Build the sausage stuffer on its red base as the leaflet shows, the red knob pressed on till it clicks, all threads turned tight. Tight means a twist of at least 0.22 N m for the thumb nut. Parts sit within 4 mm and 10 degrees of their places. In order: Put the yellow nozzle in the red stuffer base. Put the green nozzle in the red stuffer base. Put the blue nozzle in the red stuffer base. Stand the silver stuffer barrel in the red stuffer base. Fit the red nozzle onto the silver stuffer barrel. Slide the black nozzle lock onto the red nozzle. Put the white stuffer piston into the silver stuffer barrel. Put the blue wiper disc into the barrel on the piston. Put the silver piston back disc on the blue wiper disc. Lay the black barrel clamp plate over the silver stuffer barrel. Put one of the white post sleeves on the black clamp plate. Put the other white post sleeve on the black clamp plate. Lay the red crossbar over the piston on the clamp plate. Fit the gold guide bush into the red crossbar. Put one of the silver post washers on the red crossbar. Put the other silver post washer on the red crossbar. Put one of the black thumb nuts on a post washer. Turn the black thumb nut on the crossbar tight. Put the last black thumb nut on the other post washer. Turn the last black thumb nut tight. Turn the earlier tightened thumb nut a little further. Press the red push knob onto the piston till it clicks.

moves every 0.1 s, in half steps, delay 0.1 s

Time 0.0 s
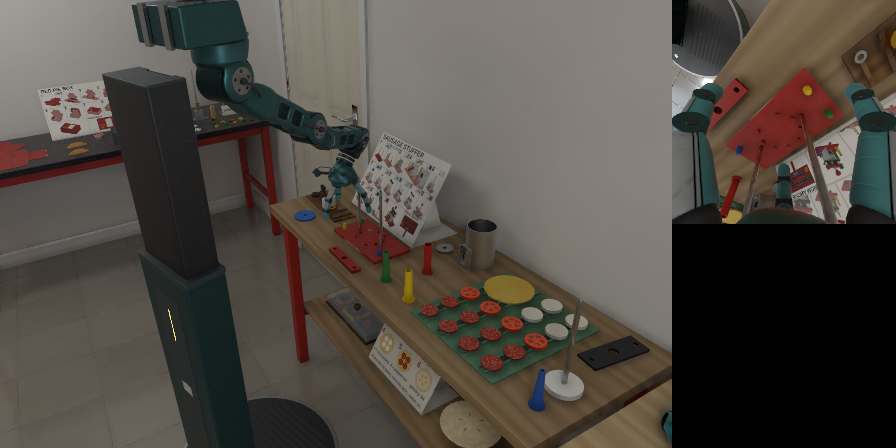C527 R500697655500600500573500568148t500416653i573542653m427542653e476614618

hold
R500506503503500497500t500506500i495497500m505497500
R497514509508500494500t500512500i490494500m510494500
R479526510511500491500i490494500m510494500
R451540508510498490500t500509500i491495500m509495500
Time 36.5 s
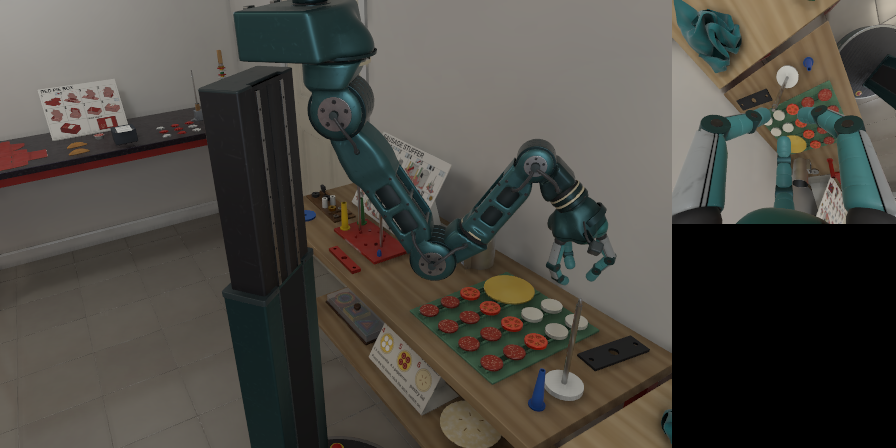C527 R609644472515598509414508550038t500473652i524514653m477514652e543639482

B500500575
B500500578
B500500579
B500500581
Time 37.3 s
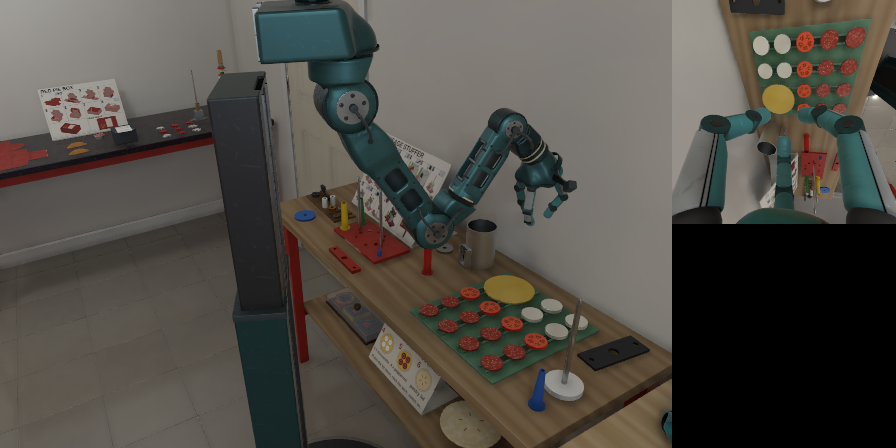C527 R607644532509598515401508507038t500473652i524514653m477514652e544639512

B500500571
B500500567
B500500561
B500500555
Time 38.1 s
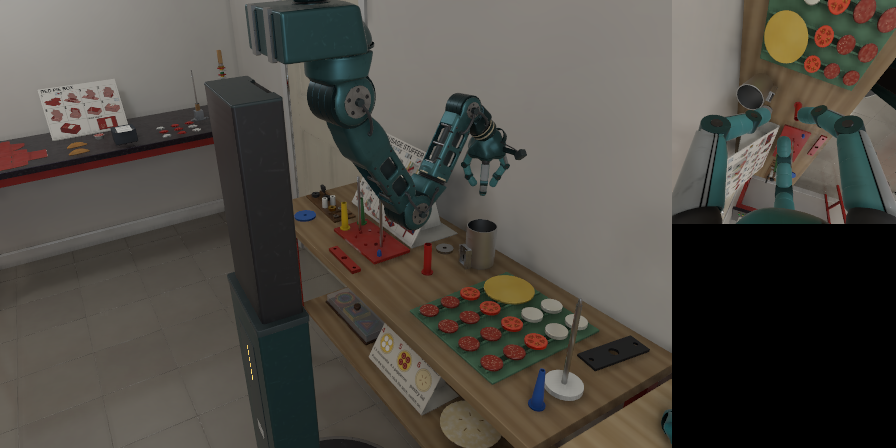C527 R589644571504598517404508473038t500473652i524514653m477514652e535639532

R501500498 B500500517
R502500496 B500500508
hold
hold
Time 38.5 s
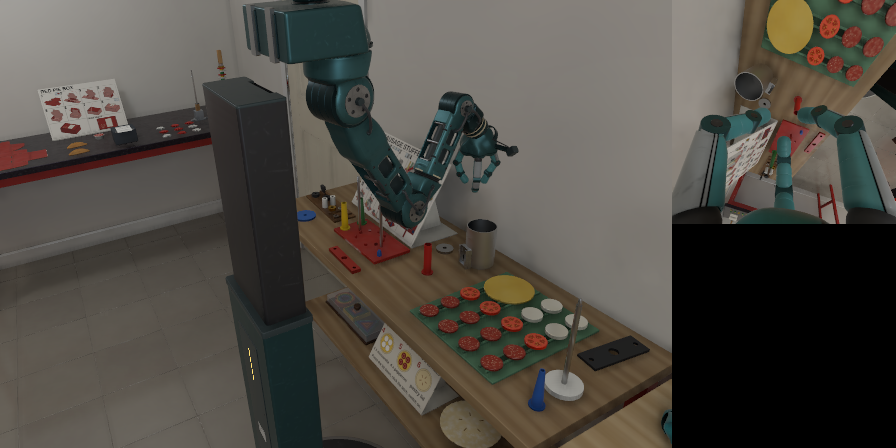C527 R587644574503598517405508470038t500473652i524514653m477514652e534639534

R500500500
hold
hold
R501506485500502500500
R502514465500506500500
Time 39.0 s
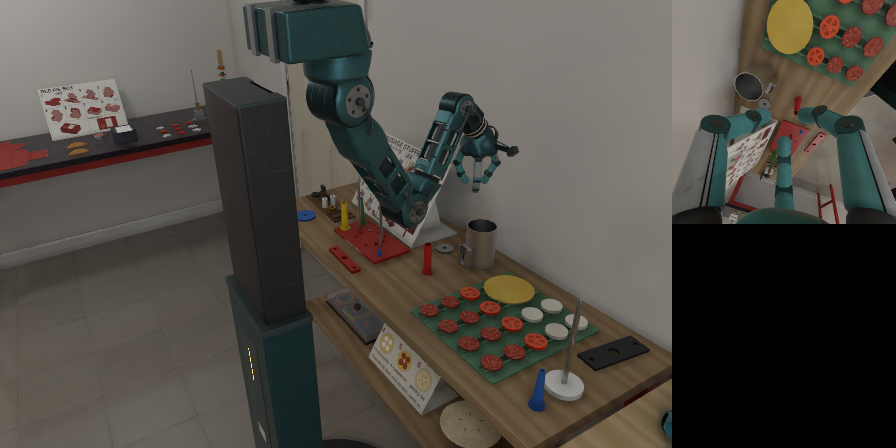C527 R587644573503598517405508471038t500473652i524514653m477514652e534640533

R506522442500510500500
R508528425500514500500
R510534413500518500500
R509536405500522500500
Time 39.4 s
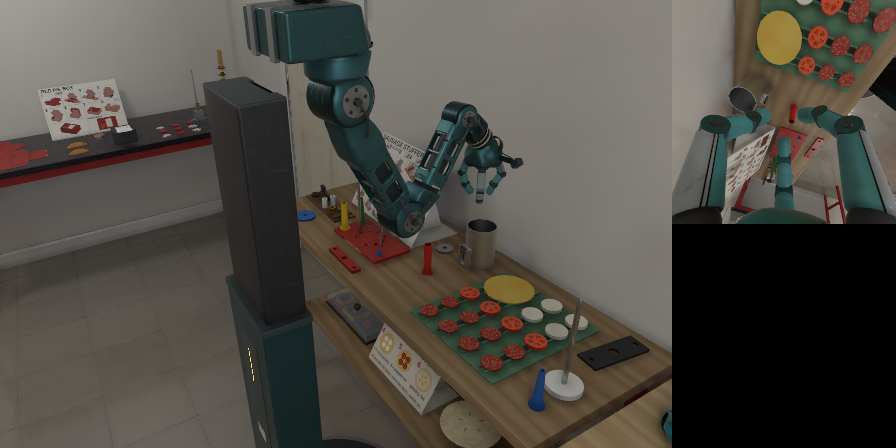C527 R589650558505598517402508481038t500473652i524514653m477514652e529644524

R508536403500526500500
R509534405498528499500
R510534404498528499500
R510534404498530499500
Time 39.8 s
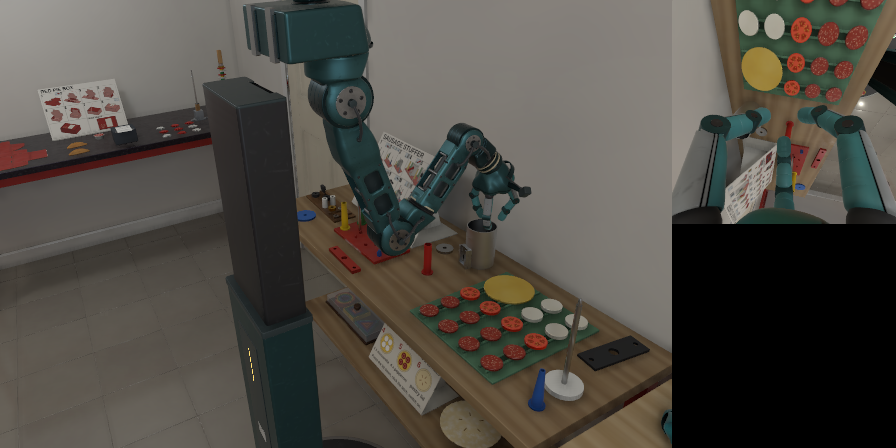C527 R590658536509598516400509501038t500473652i524514653m477514652e522648514

R508534403497532501500
R508534403497532501500
R510532404498532499500
R510532404498532499500
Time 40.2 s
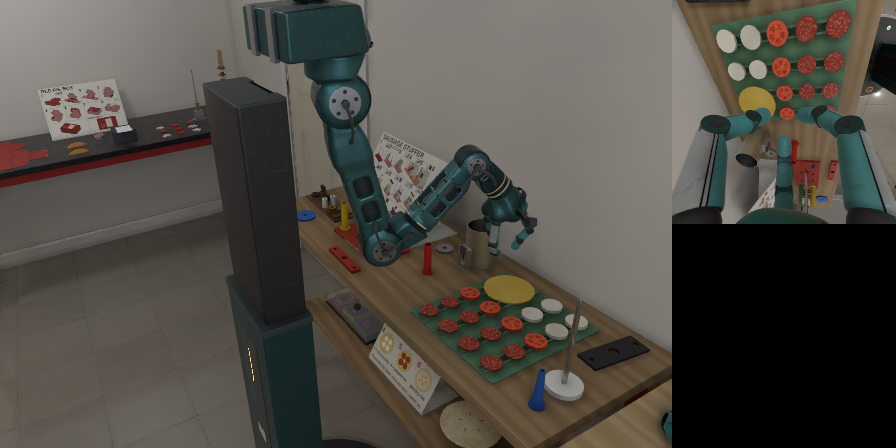C527 R592665514512598513404508525038t500473652i524514653m477514652e516650508

R509532401498534499500
R509532401498532499500
R510534404498532499500
R510534404498530499500
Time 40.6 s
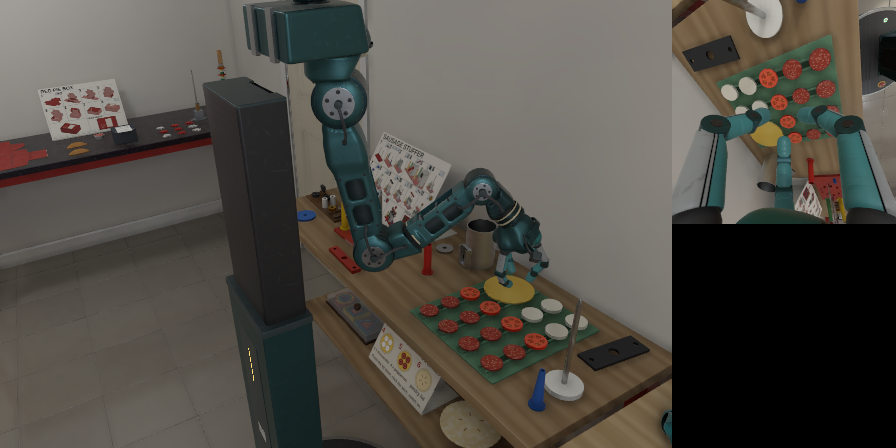C527 R594673492515598510413508548038t500473652i524514653m477514652e514650505

R510534404498528499500
R512536405500528500500
R511540406498524499500
R510542413497522501500
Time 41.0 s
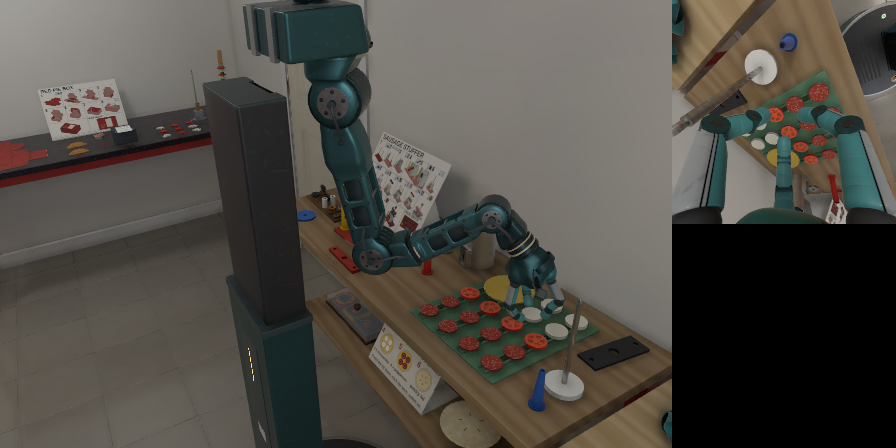C527 R596680473516598507423508564038t500473652i524514653m477514652e516649501

R509544428497518501500
R505544446498512499500
R502538470498508499500
R502528488
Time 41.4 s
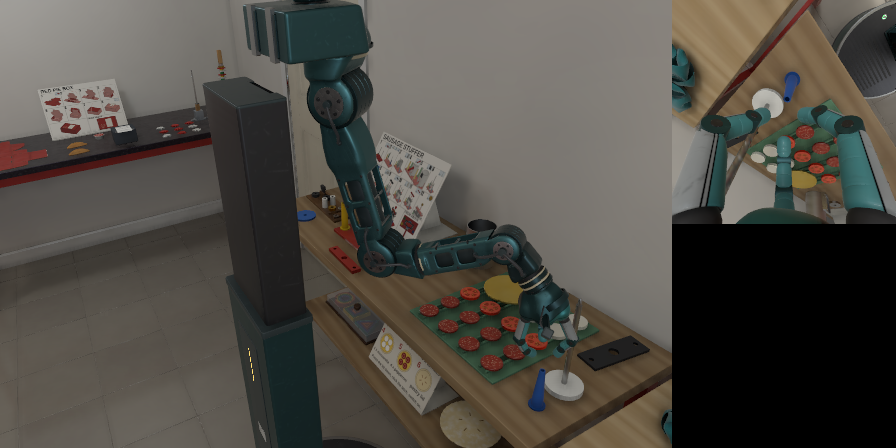C527 R597691459516599505432508573038t500473652i524514653m477514652e518649498

R501518498498502499500
R499510502
R500504500
hold
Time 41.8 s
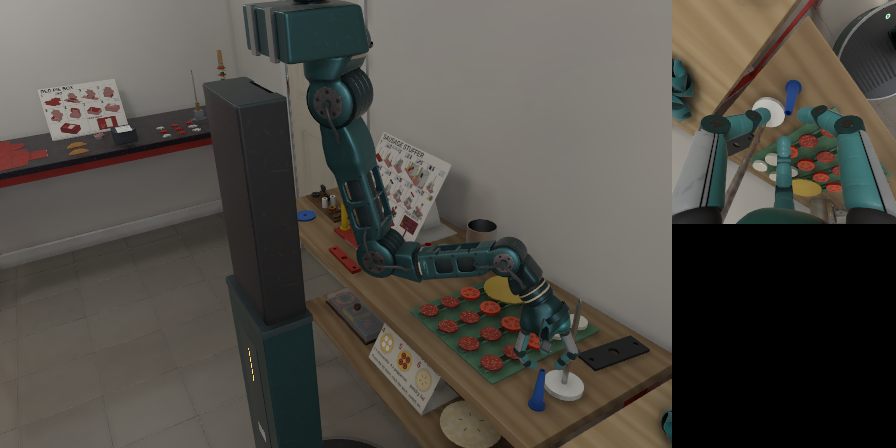C527 R597693458517598504432509573038t500473652i524514653m477514652e517649498

hold
hold
hold
R499516502
R498532504
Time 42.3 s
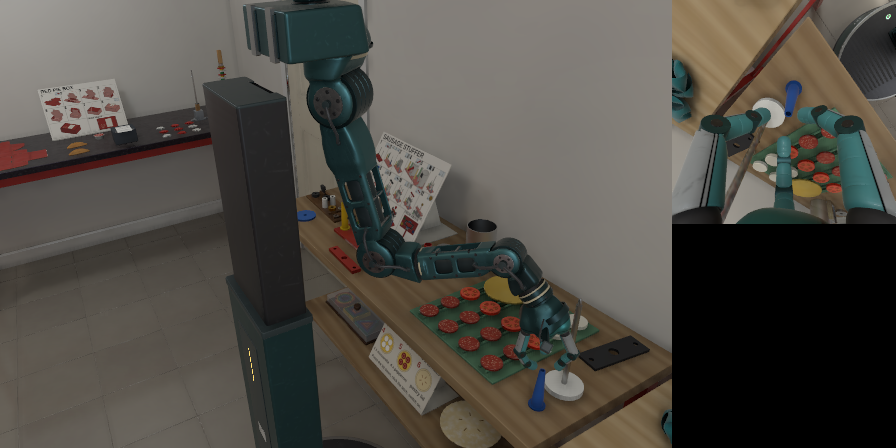C527 R597695458517598504432509573038t500473652i524514653m477514652e517649498

R498538504
R499536502
R500528500
R500518500
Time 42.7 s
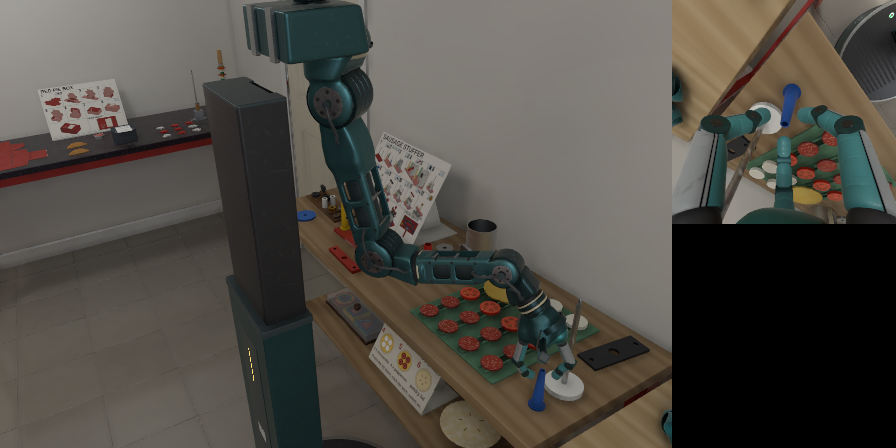C527 R597702458517598504432509573038t500473652i524514653m477514652e516649499

hold
R500502500
hold
hold
Rt500502500i497498500m502499500
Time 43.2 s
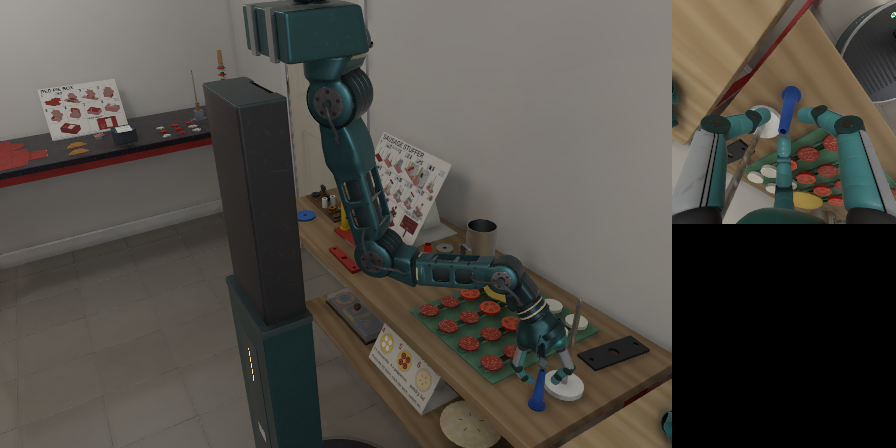C527 R597703458517598504432509573037t500473652i523514653m477513652e516649499

Rt500504500i495497500m504498500
hold
Rt500504500i495497500m504497500
Rt500504500i495497500m504497500
Rt500504500i495497500m504497500
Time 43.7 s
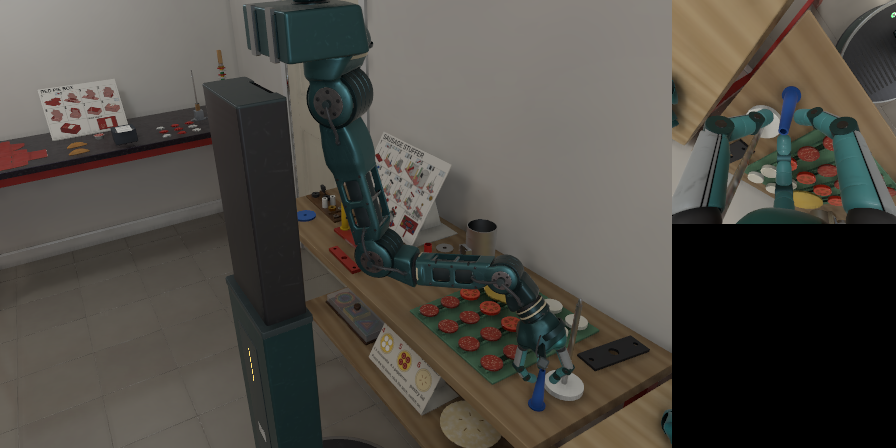C527 R597703458517598504432509573027t500478652i518511653m481511653e516649499

Rt500504501i495497500m504497500
Rt500504501i495497500m505497500
Rt500504500i495497500m505497500
Rt500506500i495497500m505497500
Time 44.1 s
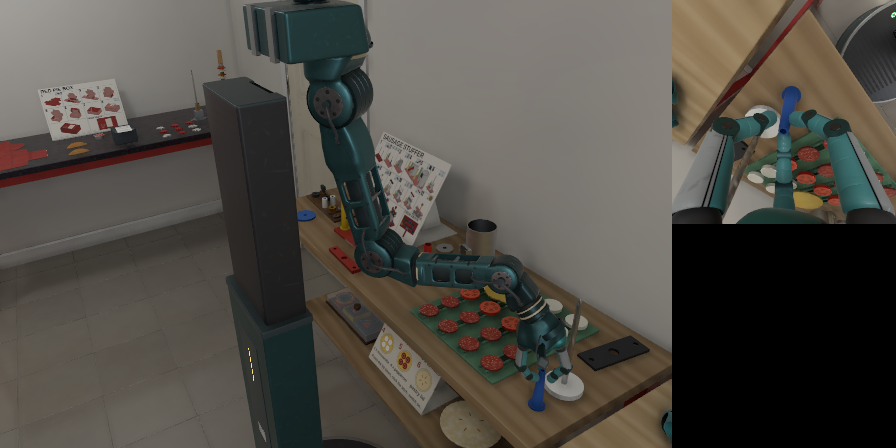C527 R597703458517598504432509573016t500483653i513507653m486508653e516649499

Rt500506500i495497500m505497500
Rt500501499i498499499m502499499
Rt500505497i492495495m508495495
Rt500510494i486492491m514492491
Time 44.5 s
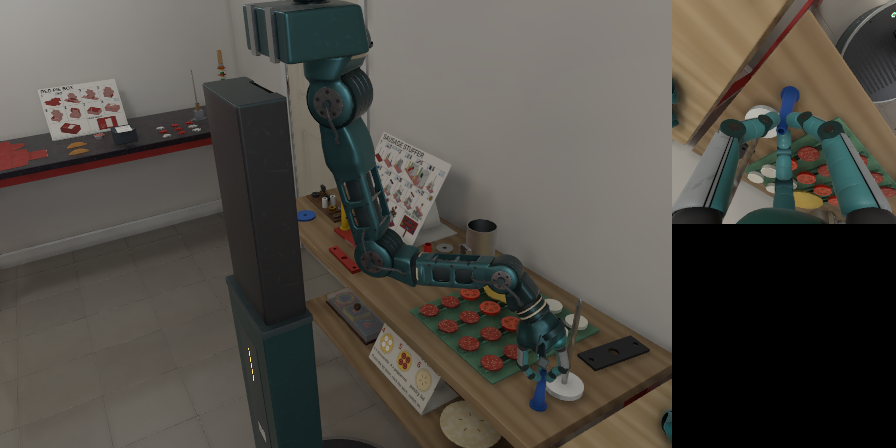C527 R597703458517598504432509573010t500485653i510506653m488507653e516649499

R500498500t500513493i483490488m517490489
R500484500i484491489m516491490
R498466504
R491454522500496500500i485491490m515492491
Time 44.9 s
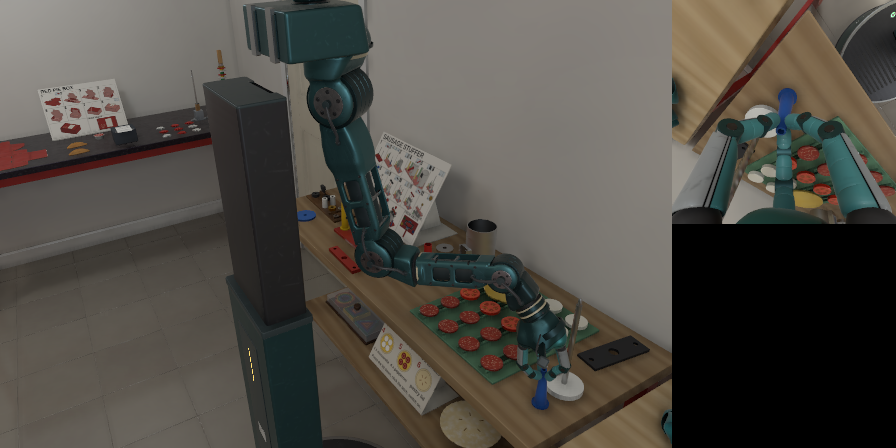C527 R597701458517598504432509573007t500486652i509505652m490506652e516649499

R483452545500490500500
R474460570500484500500
R466468586500480500500
R462474593502478501500
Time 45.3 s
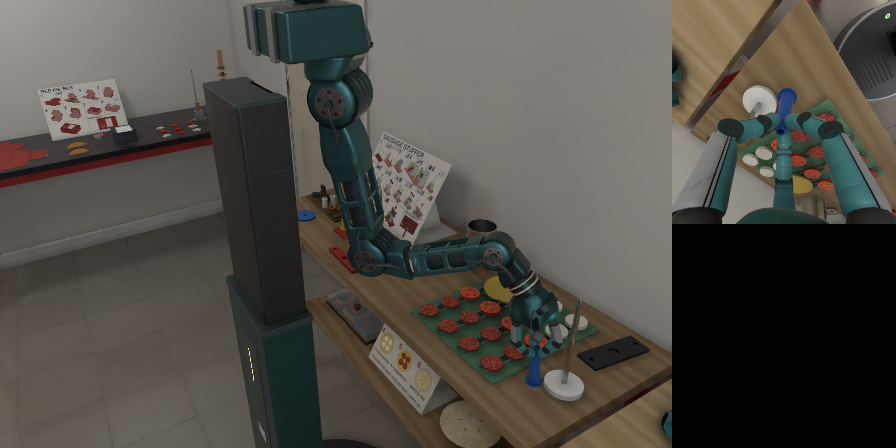C527 R593691470517598505426509567007t500486652i509505652m490506652e508651504

R462478593502476501500
R462482593502474501500
R460484594502472501500
R460486594502470501500
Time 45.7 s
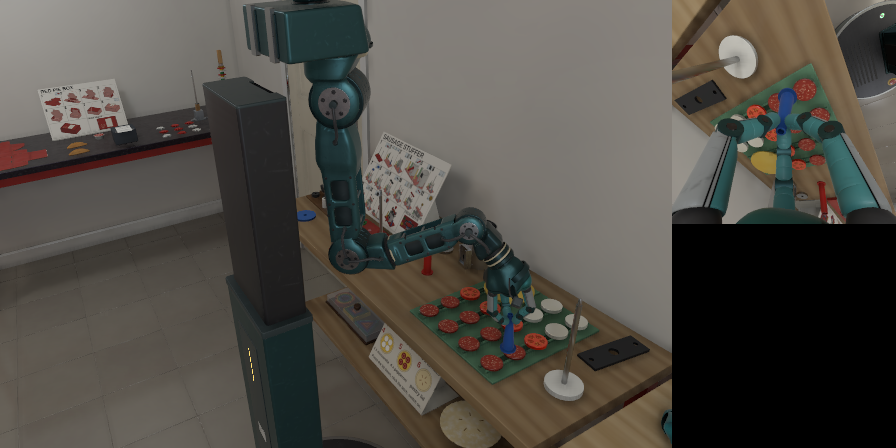C527 R583686494515599508414509550007t500486652i509505652m490506652e497651508

R459486596502468501500
R459488596502468501500
R459490596502468501500
R458490593502466501500
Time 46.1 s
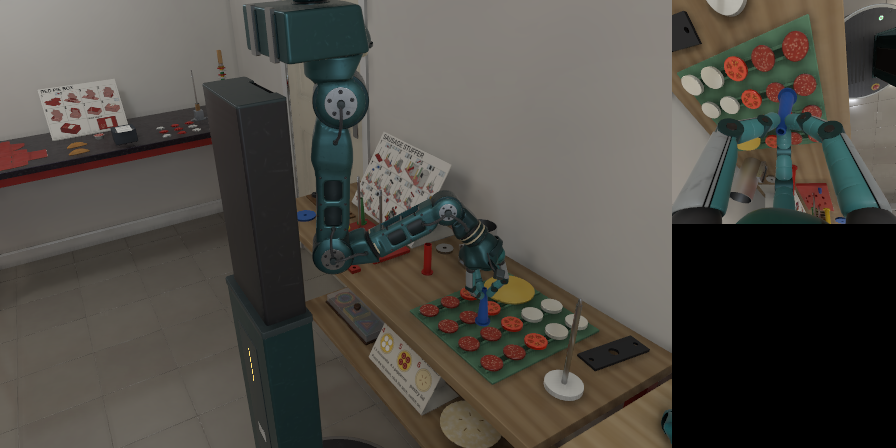C527 R574683515513599511404509528007t500486652i509505652m490506652e488651506

R458492593502464501500
R457492595502464501500
R457494595502464501500
R457494595502464501500
